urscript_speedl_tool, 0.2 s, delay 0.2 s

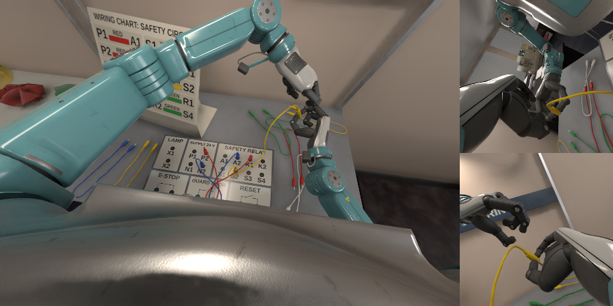R 212 381 328, -51 24 83, 74 -37 56, 1, tips 19 35 106, 20 57 107, 7 45 63. L 207 324 322, 49 87 5, -51 24 83, 17, tips 17 -25 106, 17 -69 108, 6 -44 74. Base. Camera 1425, 0 90 44, 100 0 0

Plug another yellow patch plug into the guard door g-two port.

speedl(in_tool([0.000, 0.000, 0.000, 0.00, 0.00, 0.00]), a=5) # right
rq_move(255) # right
set_thumb([0.000, 0.000, 0.000]) # right
set_index([0.000, 0.000, 0.000]) # right
set_middle([0.000, 0.000, 0.000]) # right
speedl(in_tool([0.018, 0.010, 0.046, 0.08, -0.03, 0.00]), a=5) # left
rq_move(215) # left
set_thumb([0.000, -0.006, 0.002]) # left
set_index([0.001, 0.006, 0.003]) # left
set_middle([0.000, 0.005, 0.010]) # left
set_base([0.000, 0.000, 0.00])
